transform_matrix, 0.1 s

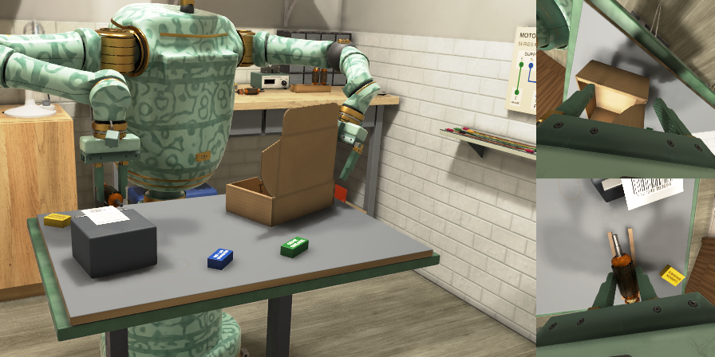R 289 -419 85, 1 -2 -100, -37 -93 2, 34. L 524 43 102, -17 -40 -90, 98 -9 -15, 103. Base. Camera 1217 -1135 453, -57 78 -27, 80 60 4
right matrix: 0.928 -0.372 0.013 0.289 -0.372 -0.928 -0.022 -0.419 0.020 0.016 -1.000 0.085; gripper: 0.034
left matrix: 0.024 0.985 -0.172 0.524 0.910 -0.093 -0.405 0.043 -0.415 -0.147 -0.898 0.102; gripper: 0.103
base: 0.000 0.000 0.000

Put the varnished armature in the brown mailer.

right matrix: 0.973 -0.227 0.035 0.298 -0.226 -0.973 -0.049 -0.408 0.045 0.040 -0.998 0.120; gripper: 0.000
left matrix: 0.024 0.985 -0.172 0.524 0.910 -0.092 -0.405 0.044 -0.415 -0.147 -0.898 0.102
